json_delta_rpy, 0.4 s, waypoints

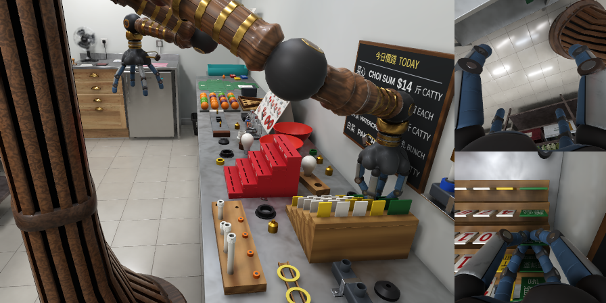R 702 -525 111, 0 0 -100, 35 -94 0, 8, tips 0 -13 179, 13 0 179, -1 15 179, -16 1 179. L 300 502 278, 0 0 -100, 0 -100 0, 195, tips 0 110 179, 110 0 179, 0 -110 179, -110 0 179. Base. Camera -86 -1006 602, 46 79 -39, 87 -50 2

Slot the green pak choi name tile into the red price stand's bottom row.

{"right": {"position": {"x": -0.1, "y": 0.4, "z": 36.3}, "grip": 0.00, "thumb": {"thumb_x": 0.0, "thumb_y": 13.4, "thumb_z": -7.5}, "index": {"index_x": -18.0, "index_y": 0.1, "index_z": -12.4}, "middle": {"middle_x": 1.0, "middle_y": -19.1, "middle_z": -10.6}, "ring": {"ring_x": 19.5, "ring_y": -0.9, "ring_z": -10.5}}, "left": {"position": {"x": 0.1, "y": 0.1, "z": -0.1}, "rotation": {"roll": -0.1, "pitch": -0.1, "yaw": 0.0}}}
